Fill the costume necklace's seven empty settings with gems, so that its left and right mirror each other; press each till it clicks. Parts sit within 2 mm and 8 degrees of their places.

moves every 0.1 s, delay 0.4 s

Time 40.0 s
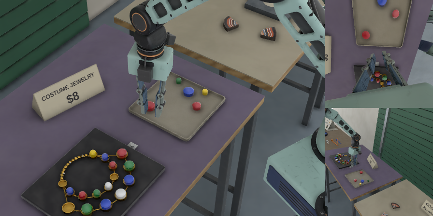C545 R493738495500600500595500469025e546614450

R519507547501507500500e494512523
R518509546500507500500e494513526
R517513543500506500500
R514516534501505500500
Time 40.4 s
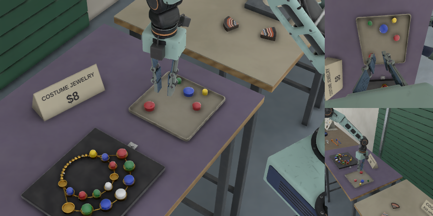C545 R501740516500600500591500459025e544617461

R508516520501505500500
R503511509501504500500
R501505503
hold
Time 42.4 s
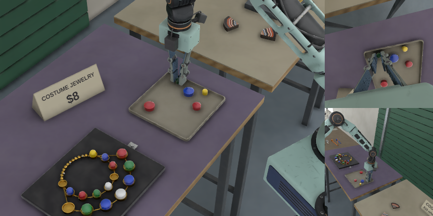C545 R509753537500600500585500447014e539628475

R500491499
R498482496
R492476483
R485476468500499500500
R479480457500498500500
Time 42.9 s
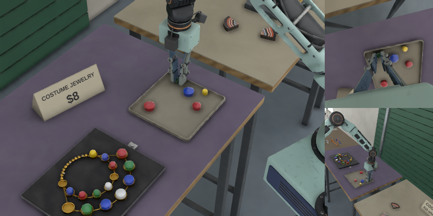C545 R509751537500600500585500447014e539627475

R477486452500497500500
R477491452499497500500
R476493450499497500500
R477496450500497499500
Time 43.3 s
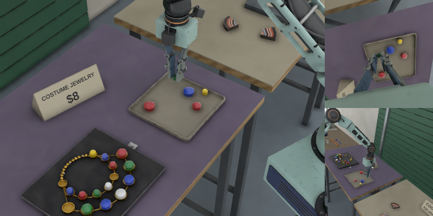C545 R505742527499600500585501448014e542619464

R476497450500497500500
R476499451499497500500
R477500452499497500500
R476501451e496503474
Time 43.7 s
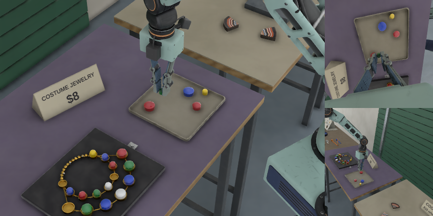C545 R495738505500600500588500452014e543616452

R476502450500498500500
R476503449500497500500
R477504451500497500500
R477506452499497501500
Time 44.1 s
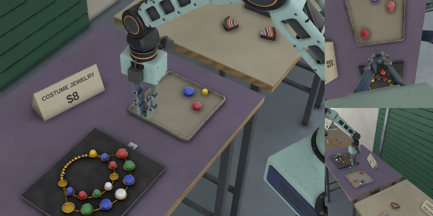C545 R485738483500600500590500456014e543616441

R478508455499497501500
R483509467
R490509478500498500500
R496506490
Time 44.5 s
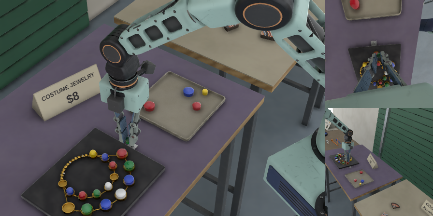C545 R475739460500600501591500459014e540619430

hold
hold
hold
hold
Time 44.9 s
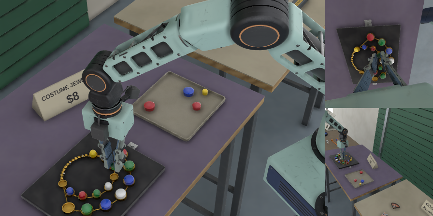C545 R470743446500600500593500462014e538622426

hold
R500507500
R500515500
R500514500
R500509499
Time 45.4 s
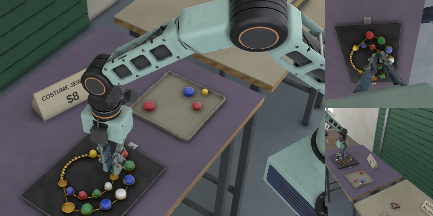C545 R470743446500600500593500462014e538622426

R500507499
R500508500
R500511500
R500516500
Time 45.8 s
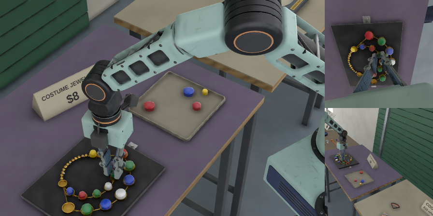C545 R470749446500600500593500462014e536625426

R500517500
hold
R499510500
R499504500
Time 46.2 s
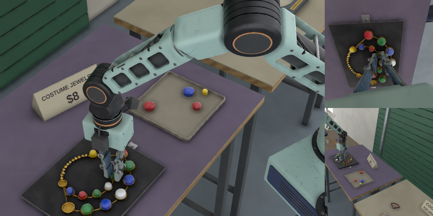C545 R470749446499600500593500462014e535625426

R499500500
R499497500
R499496500
hold
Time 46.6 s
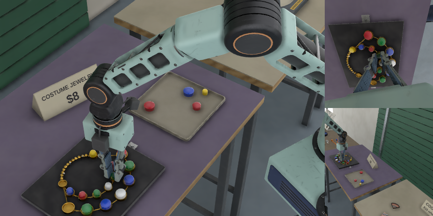C545 R470749446500600500593500462014e535625426

hold
R499496500500500500510
R499496500500500500506
hold
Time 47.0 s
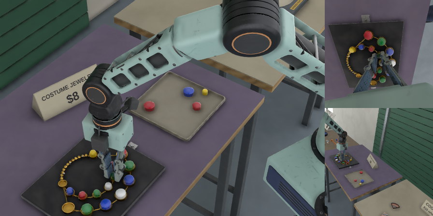C545 R470749446500600500593500462014e535625426

hold
R501497500
R501488500
R507482509500501500505
R519482524500502500500
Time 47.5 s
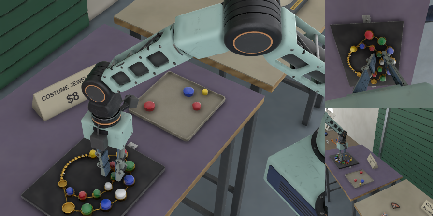C545 R469748446500600500593500462024e536625426

R528485536500503500500
R533489542500503500500
R534494543500503500500e514486517
R534496543500504499500e511490517
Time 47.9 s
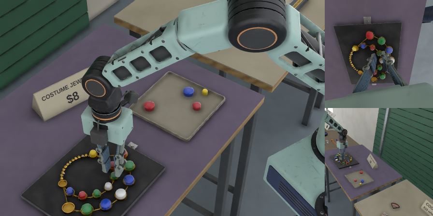C545 R471743449500600500592500462025e540620428

R534497543500505499500e510491518
R534499544500504499500e509493519
R534500544500504500500e508494520
R534501543500504500500
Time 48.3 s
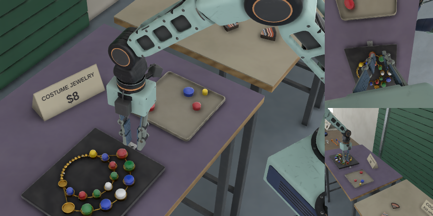C545 R485739468499600500590501457025e546613436

R534502544500504499500
R534503544500505499500
R533505543501505500500
R534506542501504500500
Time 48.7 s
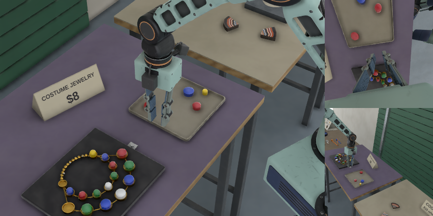C545 R501738490499600500587501451025e550610446

R533509542500504499500
R531513542500504499500
R526516534501503500500
R517516520501503500500
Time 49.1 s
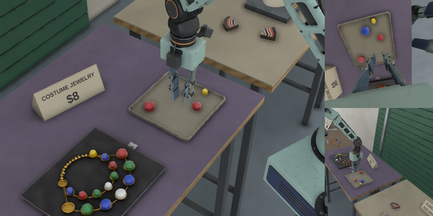C545 R514740507499600500584500445025e552610456

R508512509
hold
R500501501
hold
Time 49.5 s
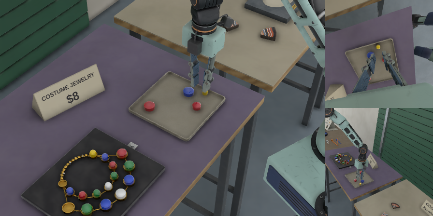C545 R526746524500600499581500441025e550614467

hold
R501505499
R502510499
R501511500
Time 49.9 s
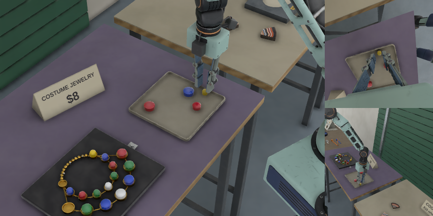C545 R527748525500600500580500440025e549615468

R500509500
hold
hold
R500500500500501500474
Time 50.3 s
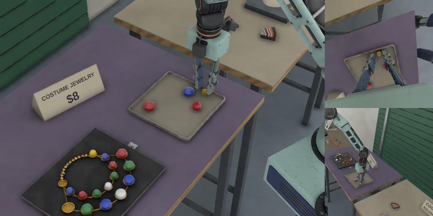C545 R528751525500600500580500440025e548617470

hold
R500500500500500500500
hold
hold
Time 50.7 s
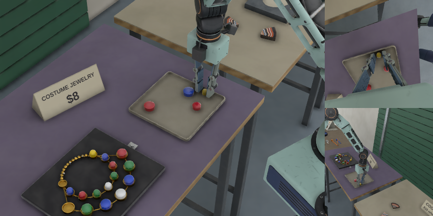C545 R527752525500600500580500440025e548617470

hold
hold
hold
hold
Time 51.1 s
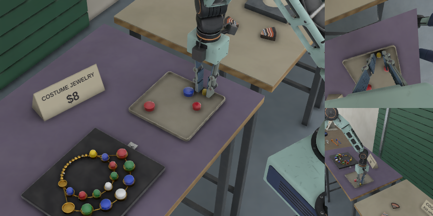C545 R527753525500600500580500440018e548617470

hold
R499492499
R496483497
R485478487500497500500
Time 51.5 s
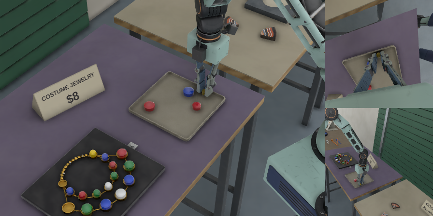C545 R528753525500600500580500440014e548617470

R473478476500495500500
R464481468500494500500e498493471
R462487466500494500500
R460491464500493500500
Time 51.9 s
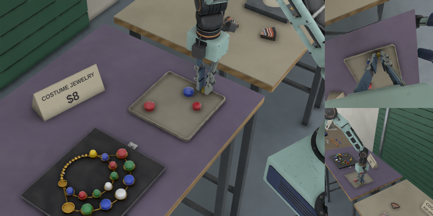C545 R526748524500600500580500440014e550614466

R460494464500492500500
R459496463499492500500
R459497463499493500500
R459497464500492500500
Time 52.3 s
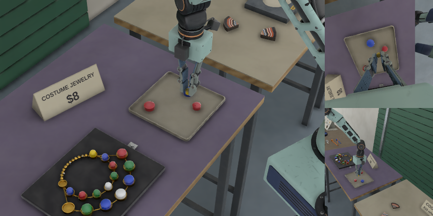C545 R511740509500600501585500448014e548612454

R460498464500492501500
R460499464500492501500
R459500464500492501500
R459500464499492500500
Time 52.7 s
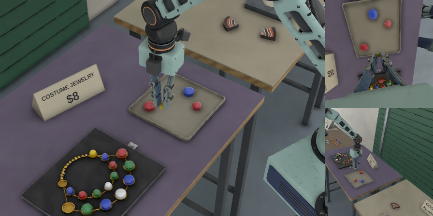C545 R493738493501600500591500458014e544614446

R459501464499492500500e483517485
R459502464500492501500e483519484
R460503464500492501500
R459503463500492501500
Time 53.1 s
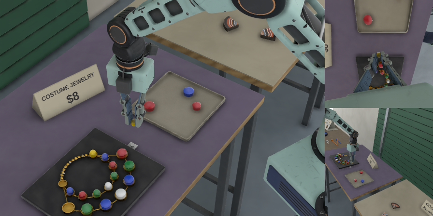C545 R474738474501600500596499471014e538620440

R460504465500492501500
R460506465500493501500
R462508466499493501500
R471509474499494501500
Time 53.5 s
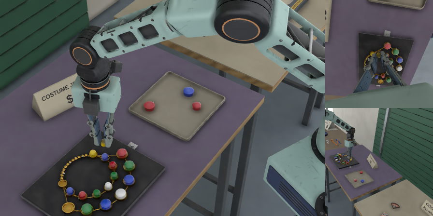C545 R459739459501600500598499482014e530629433

R482508484499495501500
R492505493500497501500
hold
hold
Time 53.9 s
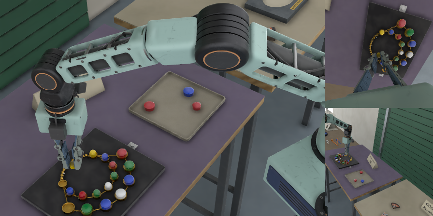C545 R442741444501600500600499493014e522642430

hold
R500507500
R501514500
R501514500
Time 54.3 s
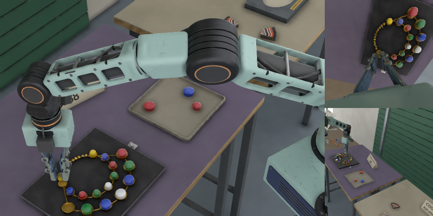C545 R439743441500600500600500496014e521644430

R500509500
R500507500
R500508500
R500512500
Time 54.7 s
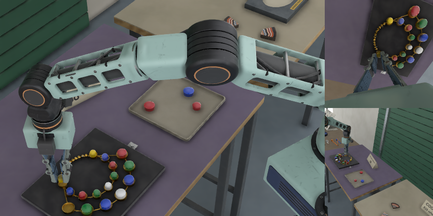C545 R439747441500600500600500496014e521646429

R500517500
R500518500
R500516501
R500511501
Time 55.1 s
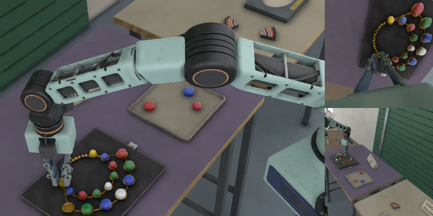C545 R439749441499600500600501496014e520646430

R500505500
R500501500
R500497500
hold
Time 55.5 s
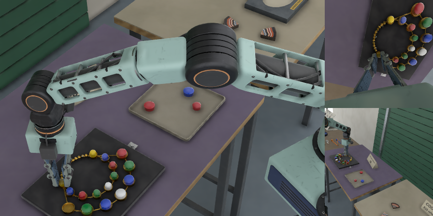C545 R439749441499600500600501496014e520647430

hold
R500497500500500500510
R500497500500500500506
hold
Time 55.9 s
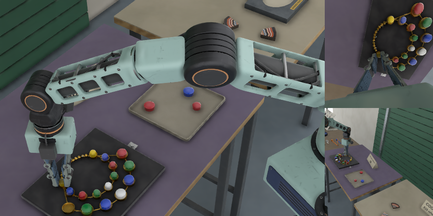C545 R439749441500600500600500496014e520646430

hold
R500496500
R500487500
R508482507500500500514
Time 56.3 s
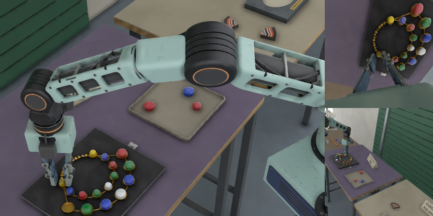C545 R439748441499600500600501496020e520646430

R523482519500499500500
R535485529e520466505
R541489533500499499500
R542493534500499499500
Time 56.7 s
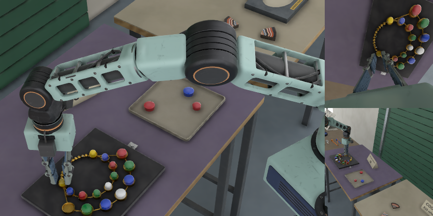C545 R440745441499600500600501496020e522642430

R543496535500499499500
R542497534
R542498534500499499500
R542499533
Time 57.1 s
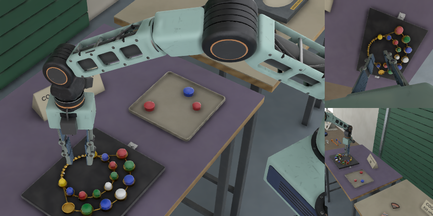C545 R457739456499600500600501498034e532627434

R542500534500499499500
R541501534500498499500
R542502534
R542503534500499500500e514490513
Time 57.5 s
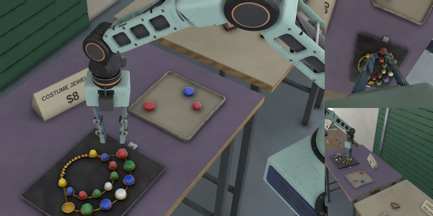C545 R473738470499600500600501499034e541618441

R541503533e513492513
R542505533500499499500
R542507534
R541509534501499499500
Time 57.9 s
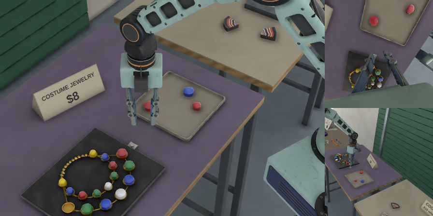C545 R491738485499600500600501502034e548612448

R539512532501498499500
R532515526
R521516517500499500500
R510512508
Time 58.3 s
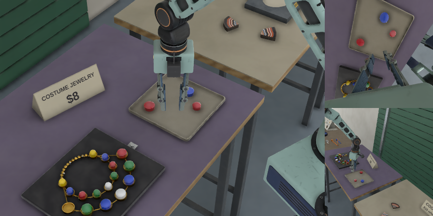C545 R509741501500600500600500503034e553610457

R504506502
R501501500
hold
hold
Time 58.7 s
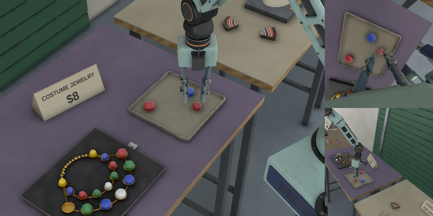C545 R521748511499600500600501505034e553611464

R500505500
R500510500
R500511500
R500508500
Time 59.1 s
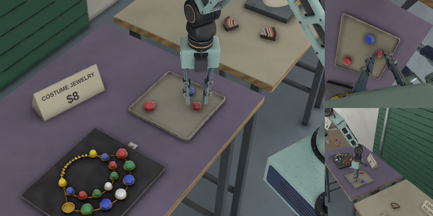C545 R521748511500600500600500505034e553611464

R500504500
R500501500
hold
R500500500500500500466
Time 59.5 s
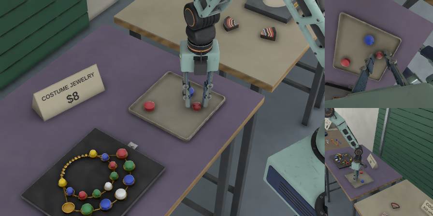C545 R521752511500600500600500505034e551613466

hold
hold
hold
hold
hold
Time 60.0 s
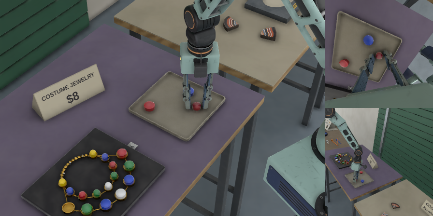C545 R521752511500600500600500505031e551613466

hold
hold
R500492500
R497484497
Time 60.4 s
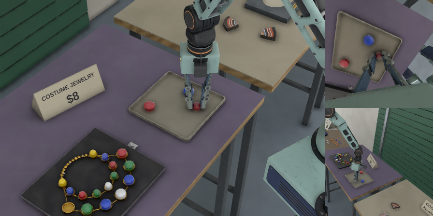C545 R521752511500600500600500505022e551613466

R488479487
R478478476
R470481468
R466486464
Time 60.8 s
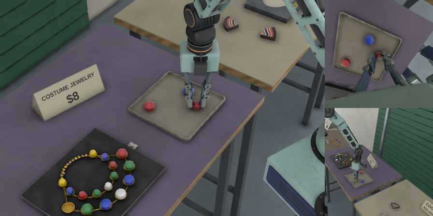C545 R521749511500600500600500505022e553612464

R465491463
R465494462
R465495463
R465496462e488506479
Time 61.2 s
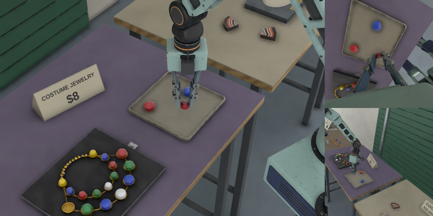C545 R509741497500600501600500505022e554609454

R464497461
R464498461
R465499463
R464500462
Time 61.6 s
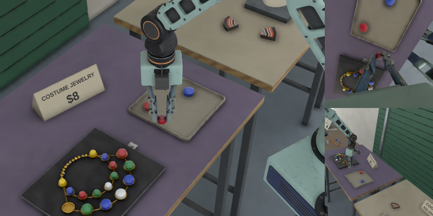C545 R494738480500600500600500505022e550610445

R464501462
R464501462
R464502462
R464502462
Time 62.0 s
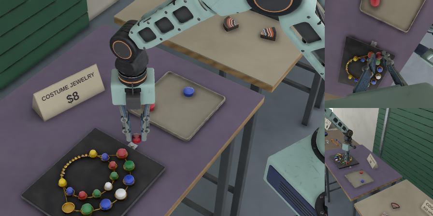C545 R479737463500600500600500505022e544615437

R464503462
R465504461
R466506463
R468508466
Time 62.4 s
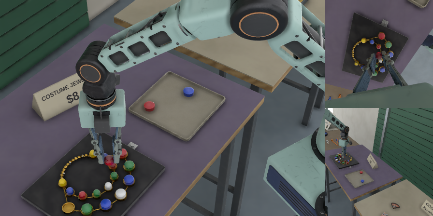C545 R464738446501600500600499505022e537623430

R476509474500500501500
R484508483
R493505493
hold
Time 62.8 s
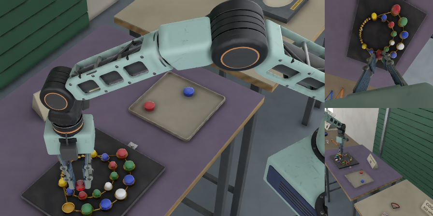C545 R448741427501600500600499505022e528634423

hold
hold
R500507500
R500514500
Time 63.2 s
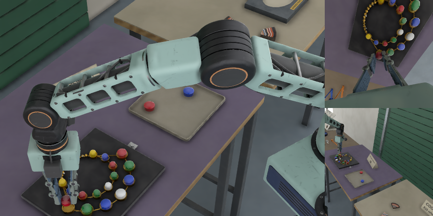C545 R445743424500600500600500505022e526639422

R501514500
R501509500
R500507500
R500508500
